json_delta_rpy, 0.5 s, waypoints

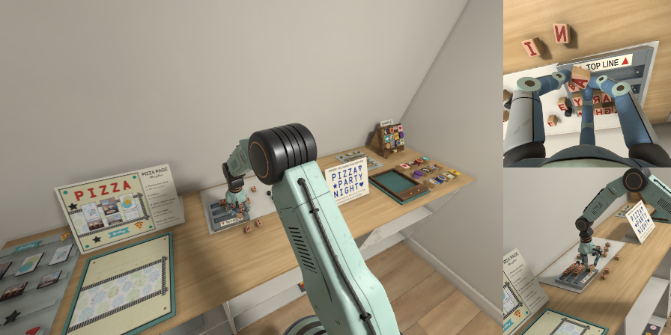R 538 52 80, 0 1 -100, 67 74 0, 20, tips 0 -35 146, 9 4 146, -7 6 146. Base. Camera 49 177 736, 73 -30 -62, -38 -93 0

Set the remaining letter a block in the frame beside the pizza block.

{"arm": {"position": {"x": 31.4, "y": -10.3, "z": -2.9}, "rotation": {"roll": -0.2, "pitch": 0.0, "yaw": -44.9}, "grip": 0.03, "thumb": {"thumb_x": 0.0, "thumb_y": 8.1, "thumb_z": -2.0}, "index": {"index_x": -2.2, "index_y": -3.8, "index_z": -1.6}, "middle": {"middle_x": 3.3, "middle_y": -7.1, "middle_z": -3.3}}, "base": {"forward": 0.0, "left": -0.3, "turn_left": 0.0}}
